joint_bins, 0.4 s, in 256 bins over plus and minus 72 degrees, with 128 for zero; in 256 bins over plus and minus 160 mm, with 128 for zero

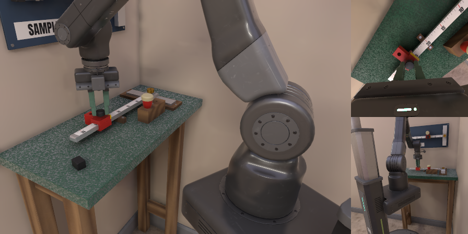R joints -32 37 93 0 50 47, 489 195 916, 0 0 -100, -25 -97 0, 24. Torso joints 457. Base. Camera -176 396 1241, 73 -51 -45, -55 -83 5

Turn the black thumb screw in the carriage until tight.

128 128 128 128 129 219 30 128 128 128 128
